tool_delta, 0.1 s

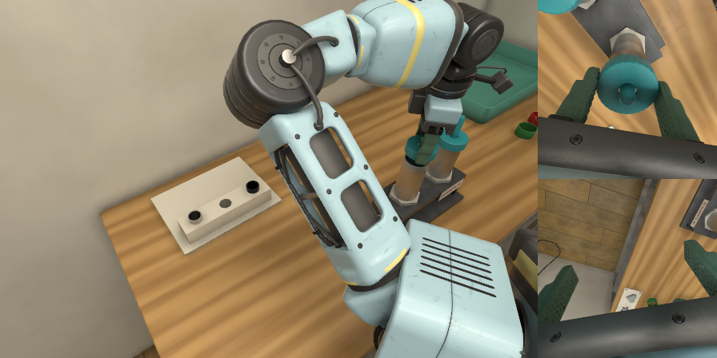R 533 243 372, 0 100 0, -91 0 42, 110. L 269 425 490, -1 100 1, -26 1 -96, 56. Base. Camera 643, -3 71 70, 100 4 0

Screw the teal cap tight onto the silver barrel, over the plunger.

R500500500 L500500515500500500488 B500500500
